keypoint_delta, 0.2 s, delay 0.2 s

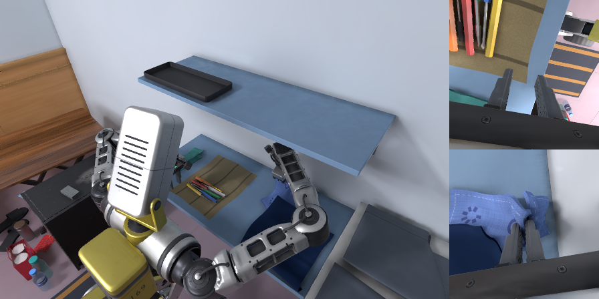R 230 764 757, 24 93 27, 61 -36 71, 7. L -229 811 789, 0 100 0, -65 0 -76, 33. Base. Camera 873, -2 63 78, 100 3 0

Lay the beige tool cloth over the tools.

R500497496504498507499500500 L500500500 B500500500
